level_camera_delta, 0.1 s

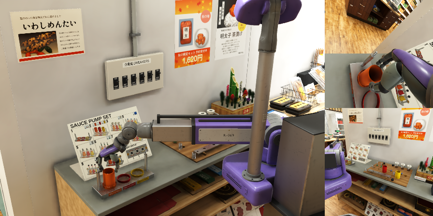R -259 812 1309, 0 100 0, -99 0 13, 55, tips 15 11 123, 24 81 123, 5 80 124, -7 28 64, -17 31 56. Base. Camera 925, 0 36 93, 100 0 0

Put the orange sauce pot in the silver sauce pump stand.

R500488500500500500514t500495499i500508499m501509499r499501506l500500508 B500500500
